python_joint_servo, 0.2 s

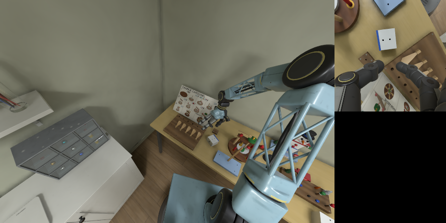R joints 21 40 26 108 -23 48 -99, 650 -21 994, -17 -1 -99, -45 89 7, 24, tips 0 -25 176, 30 125 157, 0 22 178, -30 125 157. Torso joints 609. Base. Camera 17 223 1759, 66 17 -73, 25 -97 0
arm.servo_j([0.374, 0.701, 0.451, 1.880, -0.403, 0.829, -1.736])
arm.gripper.move(0.024)
arm.move_thumb(0.000, -0.025, 0.176)
arm.move_index(0.030, 0.125, 0.157)
arm.move_middle(0.000, 0.022, 0.178)
arm.move_ring(-0.030, 0.125, 0.157)
torso.move(0.609)
base.move(0.000, 0.000, 0.000)

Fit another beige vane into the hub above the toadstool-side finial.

arm.servo_j([0.269, 0.724, 0.419, 1.883, -0.340, 0.751, -1.506])
arm.move_thumb(0.000, -0.026, 0.176)
arm.move_index(0.030, 0.124, 0.157)
arm.move_middle(0.000, 0.023, 0.178)
